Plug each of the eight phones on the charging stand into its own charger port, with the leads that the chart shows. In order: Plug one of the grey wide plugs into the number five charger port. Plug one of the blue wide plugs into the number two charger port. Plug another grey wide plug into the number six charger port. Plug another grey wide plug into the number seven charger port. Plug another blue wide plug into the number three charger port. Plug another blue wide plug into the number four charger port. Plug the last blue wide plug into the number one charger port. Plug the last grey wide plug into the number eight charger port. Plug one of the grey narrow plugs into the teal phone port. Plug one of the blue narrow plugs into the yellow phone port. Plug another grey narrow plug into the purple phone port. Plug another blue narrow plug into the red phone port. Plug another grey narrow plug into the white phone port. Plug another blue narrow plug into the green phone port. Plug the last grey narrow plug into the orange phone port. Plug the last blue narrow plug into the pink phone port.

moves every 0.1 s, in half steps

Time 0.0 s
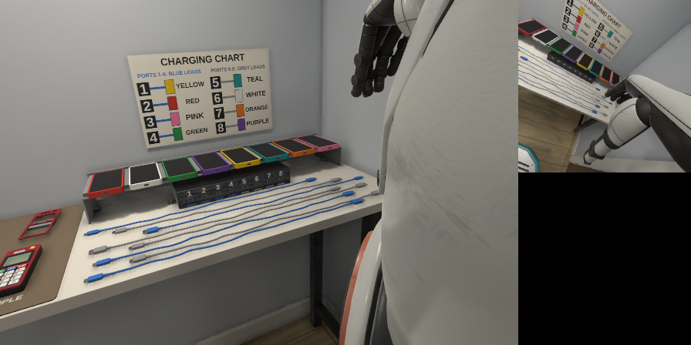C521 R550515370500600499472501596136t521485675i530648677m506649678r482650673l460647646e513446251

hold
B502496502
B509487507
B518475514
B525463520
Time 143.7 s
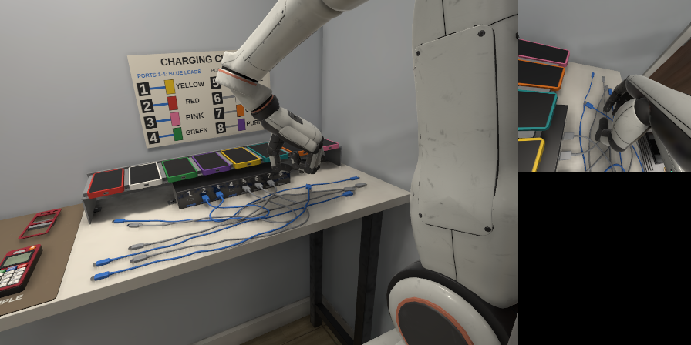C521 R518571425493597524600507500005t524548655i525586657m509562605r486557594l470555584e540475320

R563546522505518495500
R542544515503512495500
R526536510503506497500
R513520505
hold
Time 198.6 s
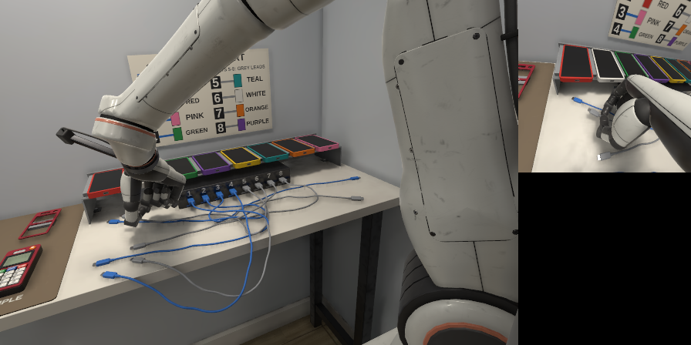C521 R424581393469595498510505599000t524554655i527571657m509564589r486561579l469559572e529476317

R502522500
R502530500
R502528500i501491494
R502514498t501506497i501496496m500499503r500499502l501499502
Rt501499499i500506499m500498510r500498505l501499505
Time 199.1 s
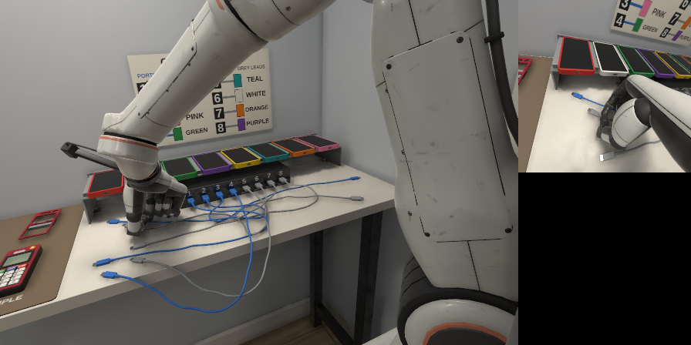C521 R424588393469595498510505599000t524555655i527572657m509564590r486561580l469559573e527477318

Rt500494500i498513500m500500510r500495510l502496508
Rt500493501i498513501m500499506r500497511l501497509
Ri499508501m500500503
Rm499500503r500500503
Rm499500503r500500502l500500502
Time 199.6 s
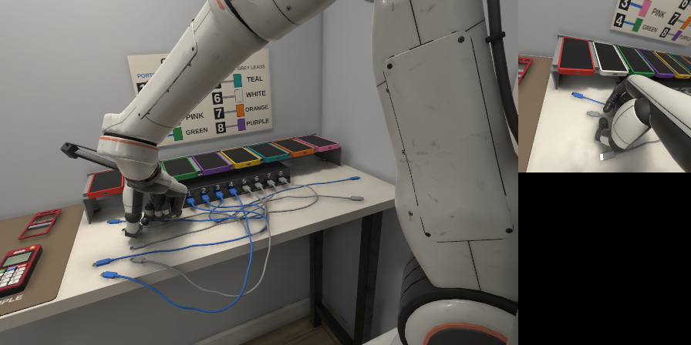C521 R424588392469595498510505599004t524548655i526585657m509562601r486557593l470555584e527477318

R502498500i499500500m500500503l500500501
R502488500m500500503
R504474501t500501500m500500503
R510458500i500499500
R516450502
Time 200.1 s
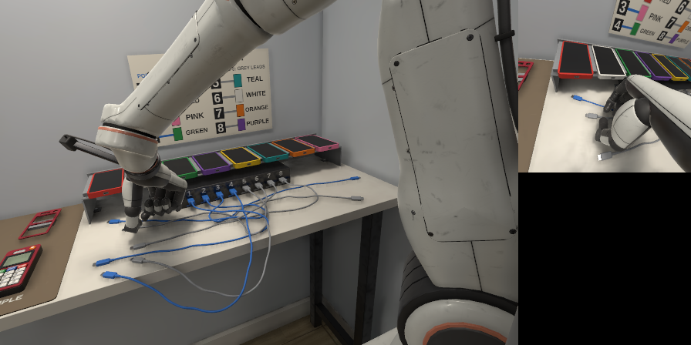C521 R425583393469595498510505599004t524549655i525586657m509562605r486557594l470555585e529476317

R512466501
hold
R500500500
hold
hold
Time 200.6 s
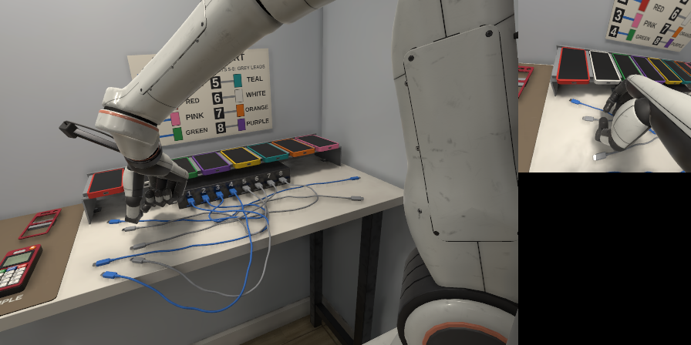C521 R426579393469595498510505599004t524549655i525586657m509562605r486557594l470555585e532475316

hold
R498512502504484501500
R493528503506470501500
R493536503506466501500
R495532503506468501500
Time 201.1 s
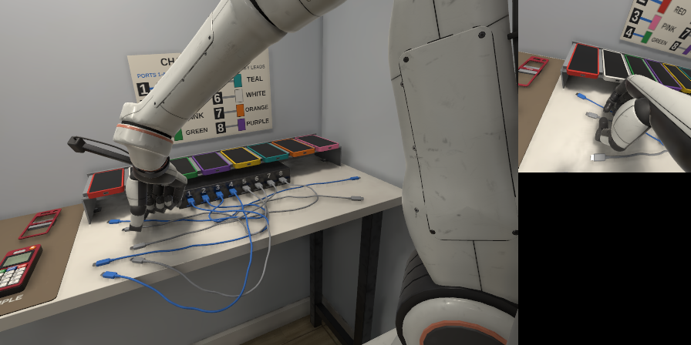C521 R425585393470595495489502599004t524549655i525586657m509562605r486557594l470555585e531475317

R496528501504480501500
R496522499
R498514498
R500508498
Rt500503501i500495501
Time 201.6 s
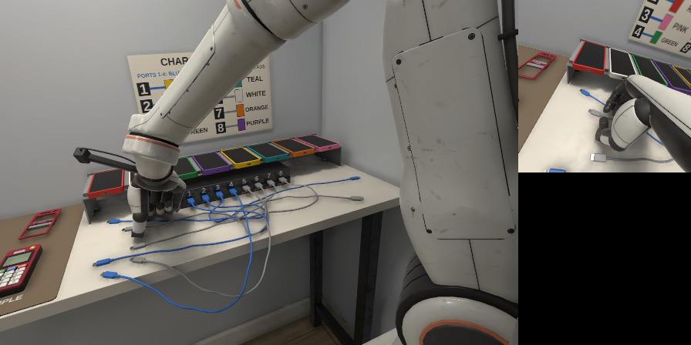C521 R423588393469595495484500599002t524550654i525585656m509562605r486557594l470555585e530476318

hold
Ri501495500
Rt500503500i501495500
hold
Rt499503501i500496501
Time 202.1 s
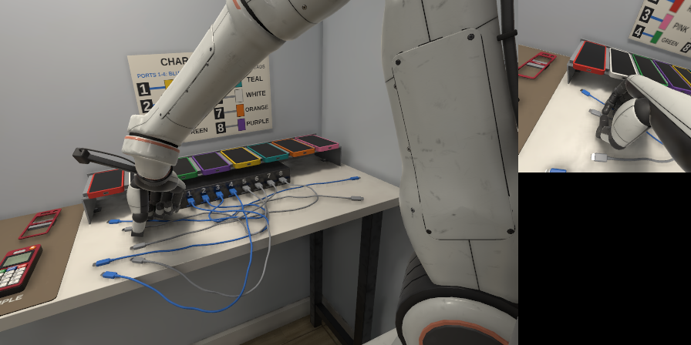C521 R423588393469595495484500599000t525555654i527577656m509562605r486557594l470555585e530476318

Ri500497501
Rt499503501
Rt500503500i500499500
Rt500505497i501493496m500500498r500501498l500501499
Rt501512493i502487492m500499495r500500496l501501496
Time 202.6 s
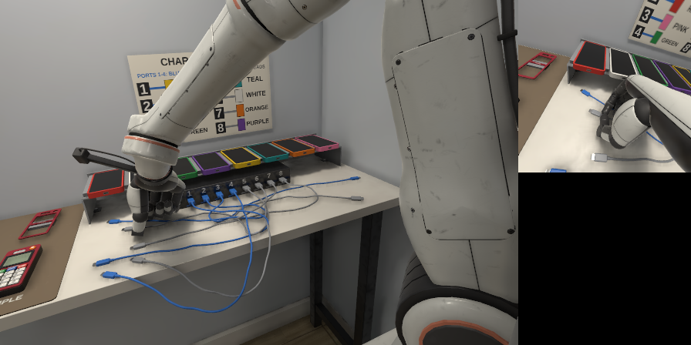C521 R423588393469595495484500599000t525556654i526575656m509562604r486557593l469556584e530476318

Rt503518490i504481488r500500496
R504504501t502518491i504482489m500500495r500500496l501501496
R504496501m500500495r500500496l501501496
R504488501m500500496r500500496
R502482500t502517491i503483490m500500496r500501496l500501497
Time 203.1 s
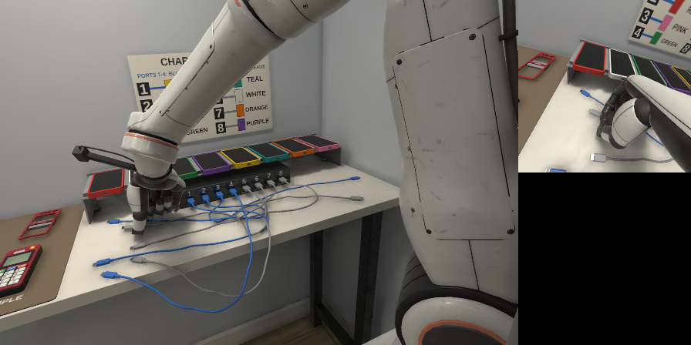C521 R423587393470595494484501599000t525556654i527574657m509561596r486557586l470557577e530476318

R502474498t502513493i503487492m500500496r500501496l500501497
R502470498t501509496i502491495m500500496r500501496l500501497
R502472500m500500496r499501496l500501497
R502486500m500501497l500501497
Rm500502498r499502498
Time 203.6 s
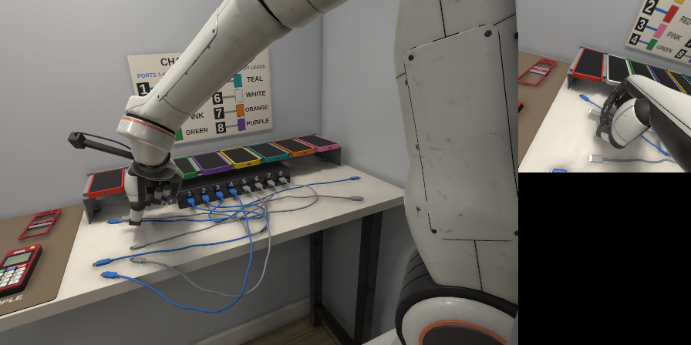C521 R423581393470595495484500599000t525556655i528574657m509562590r486558580l469559573e532475317

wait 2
Rm500501499r500502499
R506494499500508500500
R513488497499522496500
R515482495497532493500t501510495i501489494
R515480497495536493500t501512494i501488493
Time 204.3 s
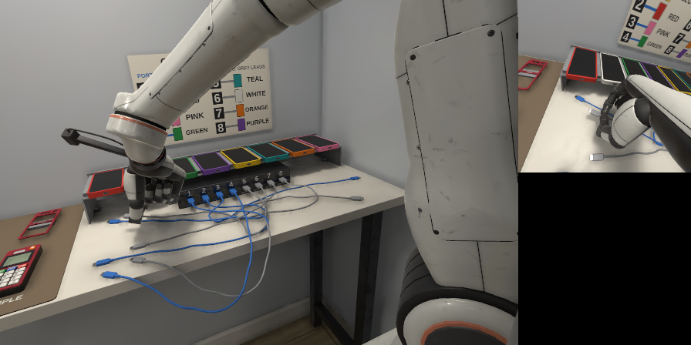C521 R425580393471596498498502600000t525556655i528574658m509564589r486561579l469559572e532475316

R517480498493538494500t501514492i501486491
R517482498493538494500t501516491i501484489
R519482498494538492500t502518490i502482488
R521480499494536492500t502520489i502481487
R522480501493536494500
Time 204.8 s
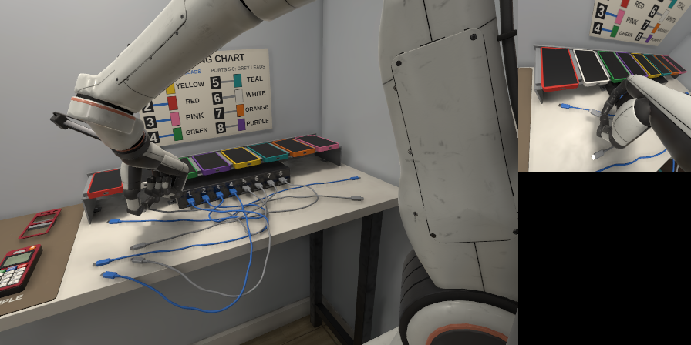C521 R430575393476597502533506594000t524556655i527574657m509564589r486561579l469559572e528476317

R524482501493536496500
R526484502493536496500
R528484504491536496500
R531482507491538496500
R539482509491538496500
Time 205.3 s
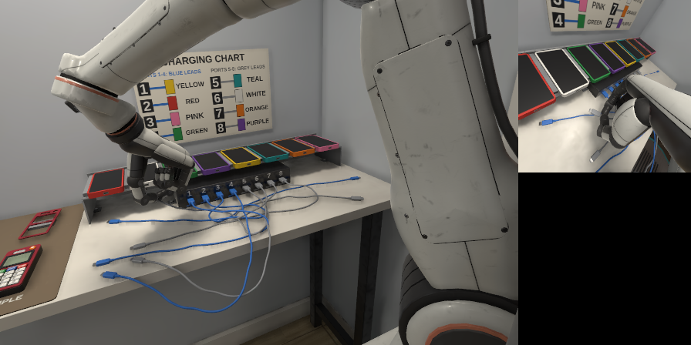C521 R437570394479598503563511577000t524557655i527574658m509564589r486561579l469559572e524478319

R548484513493536496500
R564484518492536498500
R578486526492532498500
R593492535494522499500
R598498538496514499500
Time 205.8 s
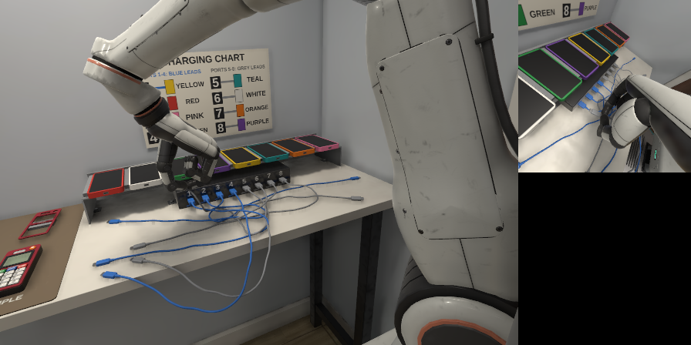C521 R455567400481598503583515554000t524557655i527574658m509564589r486561579l469559572e528477320

R603500542498512500500
R602500539498510498500
R603498542498510498500
R599498541498510498500
R602500539498510498500
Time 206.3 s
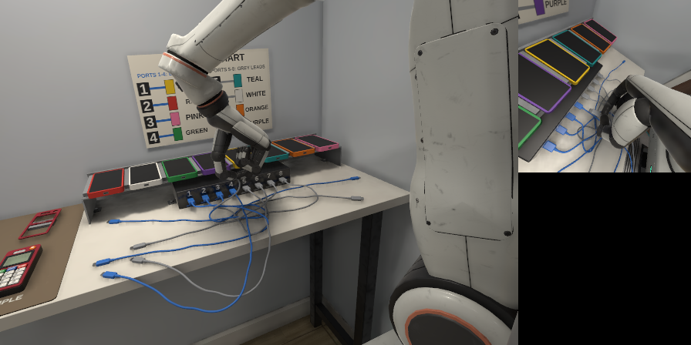C521 R483567411480598502587517546000t524557655i527574658m509564589r486561579l469559572e538474317

R602500539500510498500
R601498541500510498500
R599498545500510498500
R598502549498510498500
R578504556499510496500
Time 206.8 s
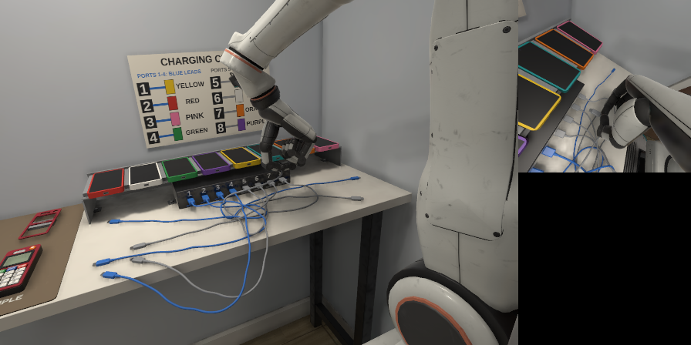C521 R509567422480598502591518538000t524557655i527574658m509564589r486561579l469559572e543474317

R540504568501506496500
R509504570
R491504557502502498500
R487502540
R488498526
